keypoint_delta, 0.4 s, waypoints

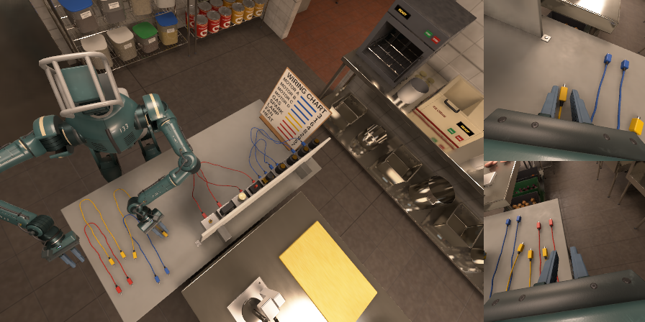R -465 1148 9, 46 67 -58, -78 0 -63, 24. L -154 1239 139, 56 68 -47, -64 0 -77, 24. Base. Camera 1267, 17 90 40, 98 -19 0

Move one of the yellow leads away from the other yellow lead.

R473499479500500500500500500 L476459502483500489491500482 B500500500
